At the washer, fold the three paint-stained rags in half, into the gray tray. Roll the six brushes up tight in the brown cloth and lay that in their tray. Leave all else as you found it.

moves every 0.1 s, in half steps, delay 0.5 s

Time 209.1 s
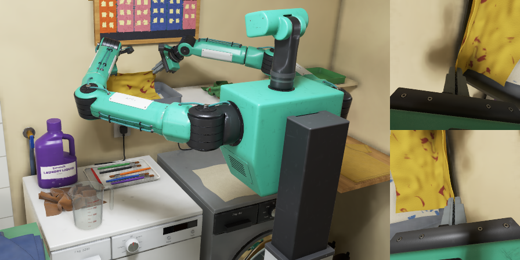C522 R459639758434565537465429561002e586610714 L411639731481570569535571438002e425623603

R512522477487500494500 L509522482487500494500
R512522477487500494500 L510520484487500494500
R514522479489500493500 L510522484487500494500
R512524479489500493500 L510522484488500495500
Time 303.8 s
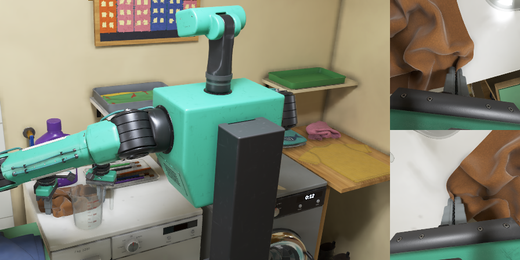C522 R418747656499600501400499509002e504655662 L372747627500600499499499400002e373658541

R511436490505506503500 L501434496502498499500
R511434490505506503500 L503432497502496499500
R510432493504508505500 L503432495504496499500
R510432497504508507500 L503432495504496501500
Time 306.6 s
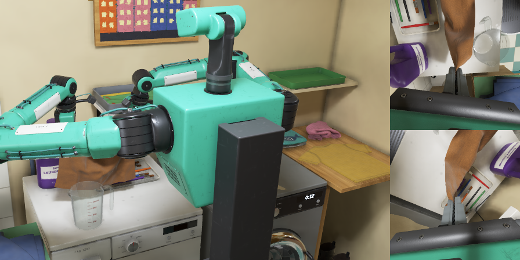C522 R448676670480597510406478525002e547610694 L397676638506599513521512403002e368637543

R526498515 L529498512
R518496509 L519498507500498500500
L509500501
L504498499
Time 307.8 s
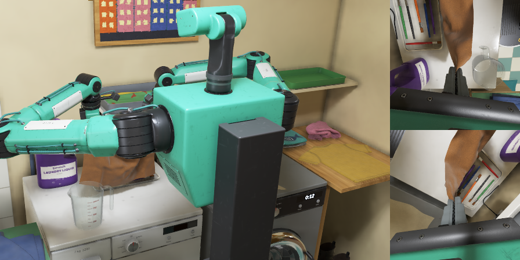C522 R465676682479598508405478524002e567611698 L416676647507599514526511404002e371639559

hold
hold
hold
hold
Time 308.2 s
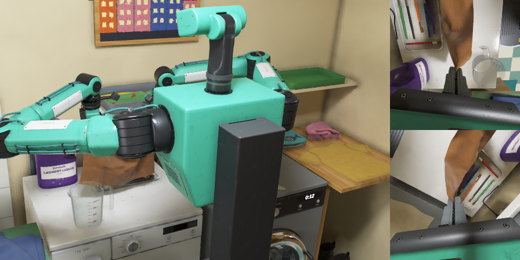C522 R465676682480598508405478524002e567611698 L416676648507599514526511404002e371639559

hold
hold
hold
R510500505
R518500509
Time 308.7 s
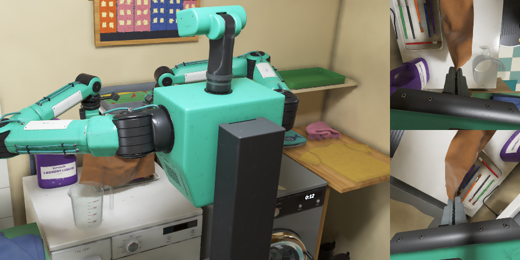C522 R465676682480598508405478524002e567611698 L416676648507599514526511404002e371640559

R528498514
R533498519
R531498517
R521498512
R510498505 L501498497
R504498501 L501498497
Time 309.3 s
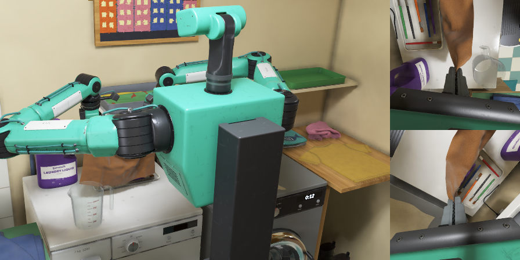C522 R467676683480598508405478524002e569611698 L416676648508599514526511404002e371640559

hold
hold
hold
hold
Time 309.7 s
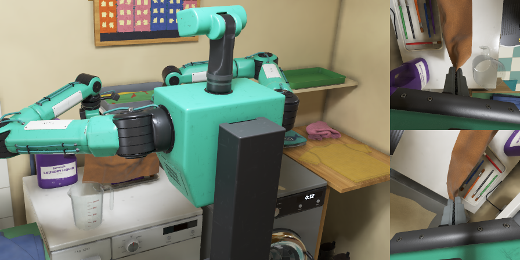C522 R472676687479598508405478524002e575612699 L416676648507599514526511404002e371640559

hold
hold
hold
R506498500
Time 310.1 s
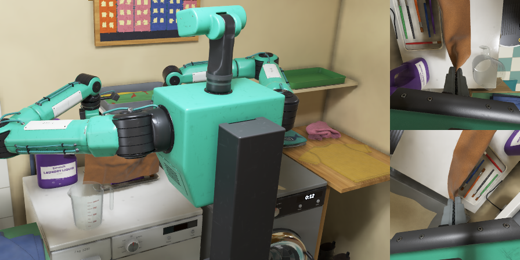C522 R473676687480598508405478524002e575612699 L416676648507599514526511404002e371640559

R509498503
R512498505
R512500505
R512500505
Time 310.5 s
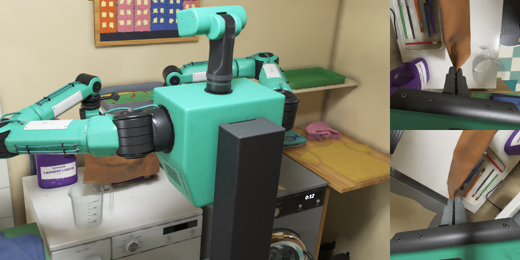C522 R473676687480598508405478524002e575612699 L416676648507599514526511404002e371640559

R510498505
R510498505
R510498505
R511498503
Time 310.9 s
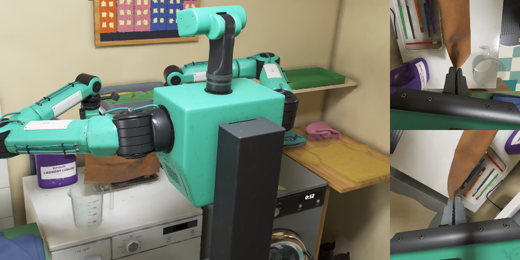C522 R474676688479598508405478524002e577612699 L416676648507599514526511404002e371640559

R511498503
R512498505
R510498505
R510498505
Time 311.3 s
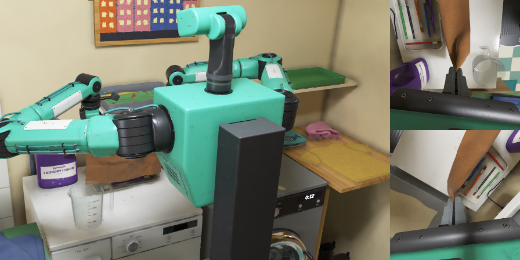C522 R476676689479598508405478524002e579612699 L416676648507599514526511404002e371640559

R512498505
R512498505e508498499
R512498505e504496499
R510498505
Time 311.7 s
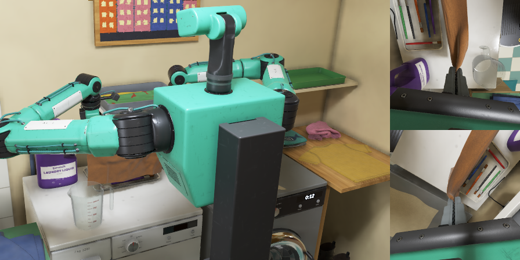C522 R478676690479598508405478524002e581612698 L416676648508599514526511404002e371640559

R499498496
R496498495
hold
hold
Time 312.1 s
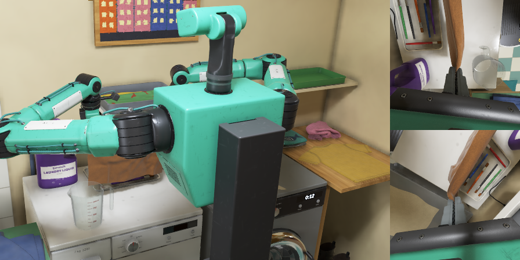C522 R480676692479598508405478524002e583612698 L416676648508599514526511404002e371640559

hold
hold
hold
hold
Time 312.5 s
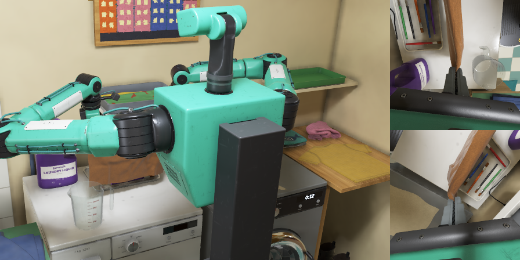C522 R480676692479598508405478524002e583612698 L416676648508599514526511404002e371640559

hold
hold
hold
hold
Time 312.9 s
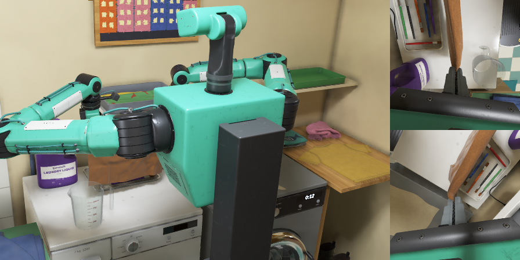C522 R480676692479598508405478524002e583612698 L416676648508599514526511404002e371640559

hold
R503498501500498500500 L507498496500498500500
R506498504502496499500 L513498494500496500500
R507498508504496501500 L521498493498494501500
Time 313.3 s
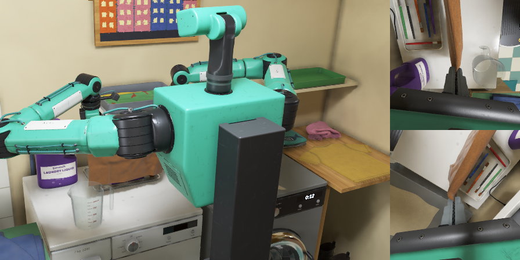C522 R480676692479598508405478524002e583612698 L416676648508599514526511404002e371640559

R510498511504492501500 L529500493498492501500
R512496519504490501500 L539500490498488501500
R514496523507488502500 L548500487496486501500
R514496523509486501500 L552500485496486501500
R514498523509486501500 L552500485496484501500
R509496522509486501500 L551500483496484501500
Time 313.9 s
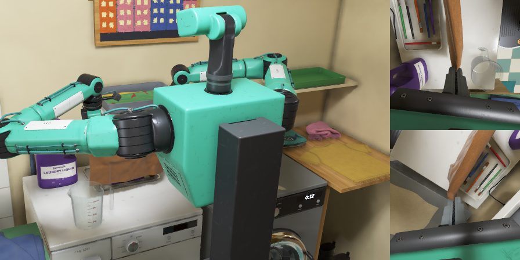C522 R480676693479597509405478522002e584612698 L418676647507599514528511405002e371640560

R508496518508486499500 L551500482496484501500
R504496513508486499500 L550502480496482501500
R499498509508486499500 L549502476496482501500
R495498504508486499500 L548502474496482501500
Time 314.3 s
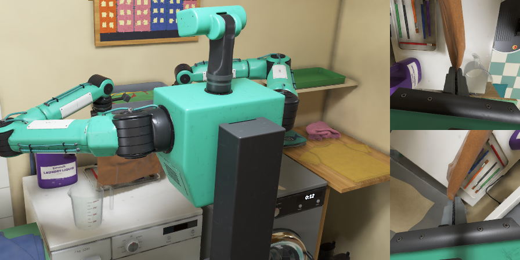C522 R483675698478597511404477512002e587612698 L427676645505599512537509408002e372641564

R491498499510486499500 L548500472496482501500e511498528
R489498497510486499500 L547500470496480501500e509484529
R488498495510486499500 L547500470495480504500e509476533
R491498497510486499500 L548502472495480504500e512480536
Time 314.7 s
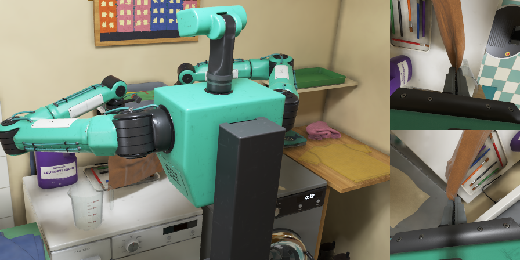C522 R484675702476596514403476501002e590612698 L438677641502600510548507413002e375642571

R489498497510486499500 L548502472496482501500e513480534
R486498496510486499500 L545502471496482501500e512476532
R482498491510486499500 L541502470496482501500e517482532
R479498488510486499500 L538502469496482501500e518494530
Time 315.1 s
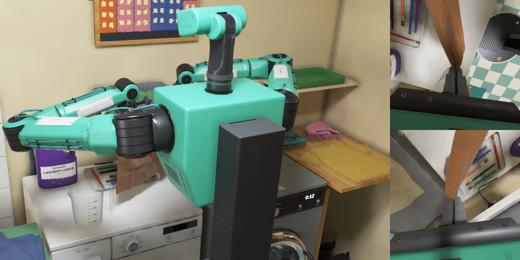C522 R482675703476595518403477489002e588612698 L448677636500600507560506420002e377641577

R476502483510486497500 L533504471497482503500e516484529
R468502479510486499500 L527506472495484504500e512474525
R462504474510488499500 L522506472495486504500e514480523
R459504471512488498500 L521506472497486503500
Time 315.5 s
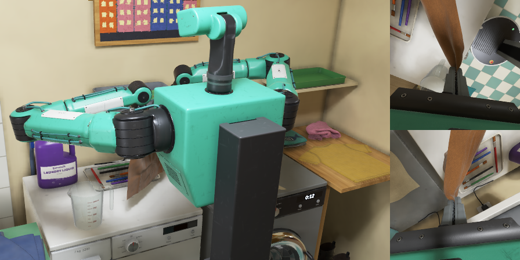C522 R480675703475594522405480477002e585611698 L457678630497600504570505429002e380636584

R458506467512488498500 L518506471497486505500
R458504467510486499500 L518506471496486506500e513488521
R458504467510486499500 L518508471496486506500e513472521
R459506469510488499500 L519508473497486505500e515478520
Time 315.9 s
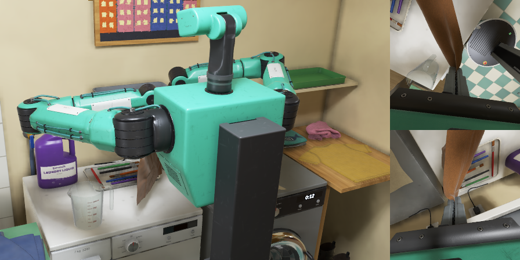C522 R474675700473593526408483466002e580610698 L464679625494600500579505439002e383632591

R457506470510488499500 L517508474497488503500
R457508470510488499500 L510508474497488503500
R457508470511490501500 L503510478497490505500
R459512469509490501500 L500512479497492505500
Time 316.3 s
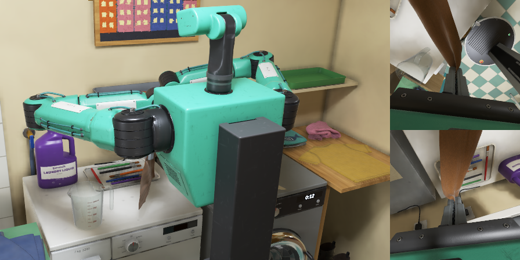C522 R465677694472591531411487456002e569610698 L468681619490599497584507447002e386631595

R459512469508490499500e450502489 L496514480497494505500
R459514471508492499500e443502485 L494514481499494504500
R459514471508492499500 L490514482499494504500
R459516469509492501500 L489516485499496504500
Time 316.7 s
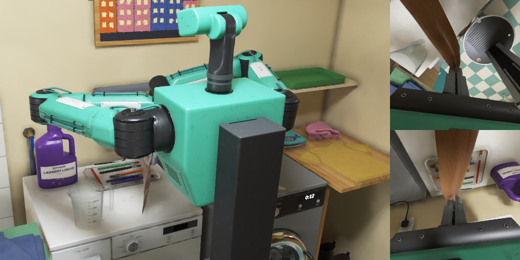C522 R455678688470589535415492447002e558610697 L472683614487599493589508455002e388628599

R459514471507492502500 L489516485497496505500
R462512472506492500500 L491514484497496505500e494498494
R464512474506494500500 L491514486499496504500e492486494
R469512476506494500500 L494512487499496503500e494480496
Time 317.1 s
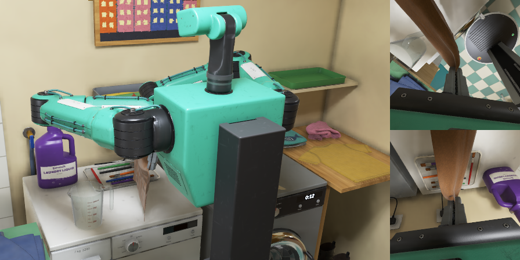C522 R446682682468586539419496442002e547611695 L471686610484598491591511459002e389630599

R475510481504496501500 L496508489499496503500e495482497
R483506487504496501500 L498504492
R491502490 L500504494
R497498497
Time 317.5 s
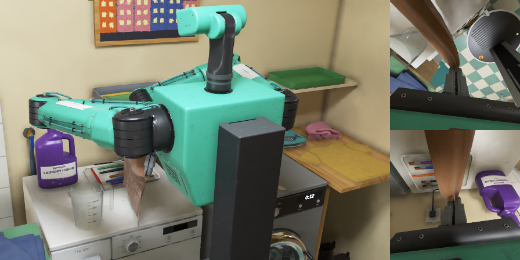C522 R437685676465584541423499437002e537613691 L468689607481598489592514462002e388631598

hold
R502498499
hold
hold
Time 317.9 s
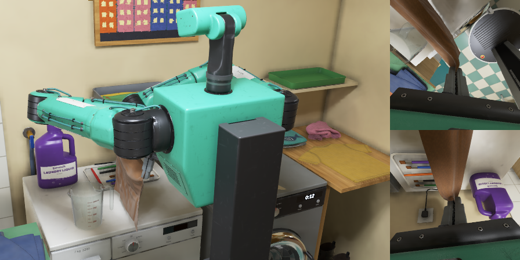C522 R431688672464583543425502434002e530615688 L466692605480597489592515464002e387628598

hold
hold
hold
hold
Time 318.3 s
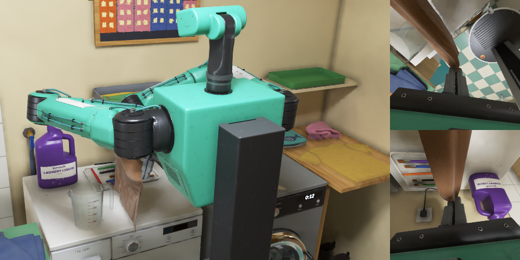C522 R430688671464582543425502434002e529615688 L466692605480597488592515464002e387628597

hold
hold
hold
hold
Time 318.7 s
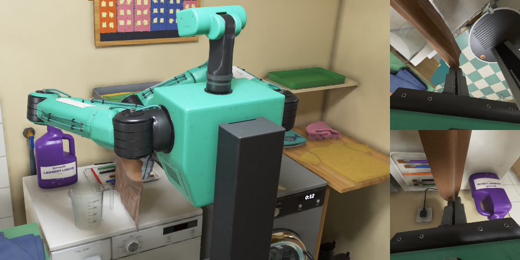C522 R430688671464582543425502434002e529615688 L466692605480597488592515464002e387628597

hold
R504500499 L502502499
R504504501 L504504501
R505512503501498502500 L504510501
R507516502 L507514502501498502500
R509520501501496502500 L508520504
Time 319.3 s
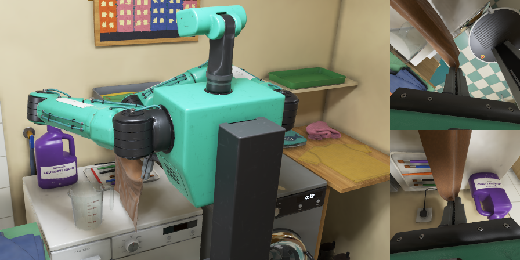C522 R430688671464582543425502434002e529615688 L466692605480597488592515464002e387628597

R509522503503496503500 L510522505
R513524506 L510524505
R513524506501498502500 L513524506
R517524507501496502500 L517522507
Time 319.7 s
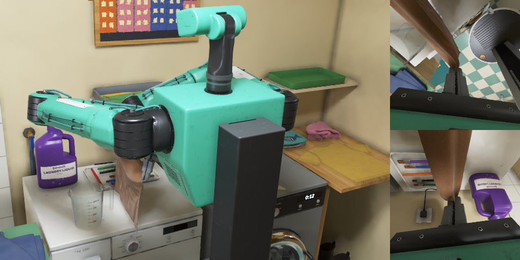C522 R431689672463582543425502433002e530616688 L466693605480597488592515464002e387629598

R520524508 L520522508
R525524511502496499500 L522524510503500501500
R525524511 L525524511
R525522511500498500500 L525522511504500499500
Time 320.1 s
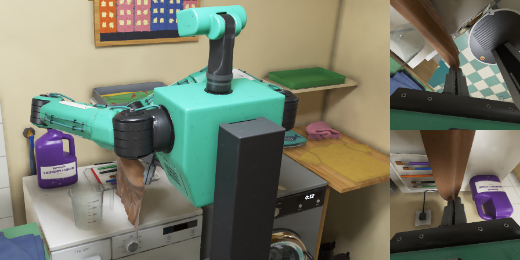C522 R432694673461581543427501432002e531619689 L468698606479597488592516465002e389633599

R523522514500498500500 L522522510504500499500
R523524512500496500500 L522524510
R525526511 L523524512502500499500
R525524511503498501500 L525522511504500499500
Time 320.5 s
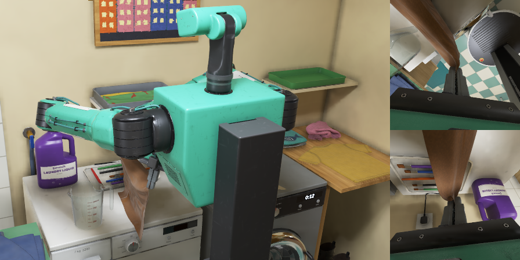C522 R436700675459581543429501430002e535622691 L471704608479597489592516465002e393637603

R523522512503496501500 L523522512
R523524512500496500500e516506505 L522522510504502501500
R525524511 L522524510
R522524510497498499500 L522524510503500501500e521512514
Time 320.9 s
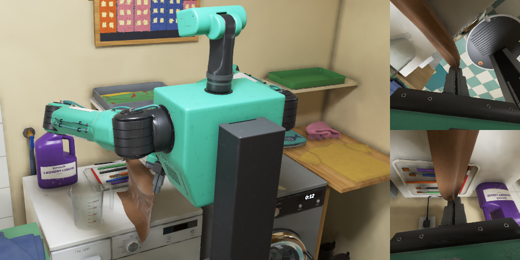C522 R441705678459581542430502428002e540624693 L476709611479597491592517465002e397641606

R523524512497496497500 L522522510e519508513
R523524514495496497500 L522522510502500499500
R523524512495498497500 L522522510502500499500
R514514506497498497500 L514512506503500501500
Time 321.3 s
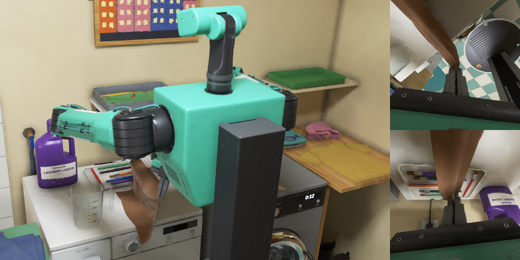C522 R446711681457580542432502427002e544626694 L480714614479598493592517465002e402645609

hold
hold
hold
hold
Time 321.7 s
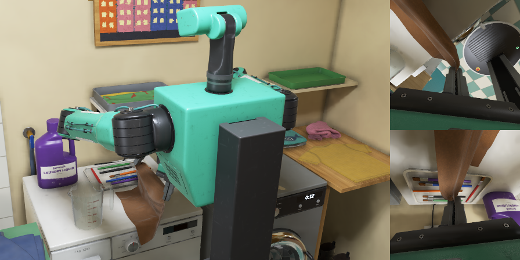C522 R450716683458582538434501425002e548628695 L485719616479598494592518465002e407648612

L499500498
R499498498
R497498499
hold
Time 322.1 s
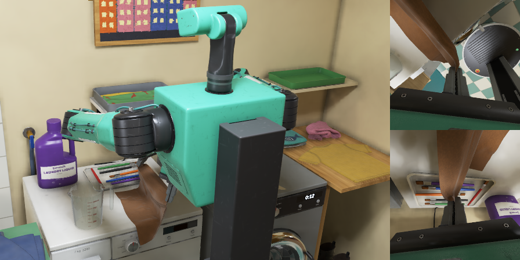C522 R452718684459583537434501425002e550628696 L487721617478597495592519465002e409649614

hold
hold
hold
hold
